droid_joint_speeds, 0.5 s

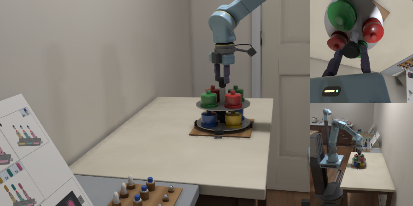R joints 48 15 34 114 -28 65 -65, 444 -139 1035, -1 -1 -100, -62 78 0, 47. Torso joints 488. Base. Camera 265 1160 1287, 31 -92 -24, -95 -30 -6

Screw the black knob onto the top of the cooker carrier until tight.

[0.25, 0.03, 0.21, 0.01, -0.08, 0.00, -1.49, 0.34, 0.000, 0.000, 0.000, 0.000]
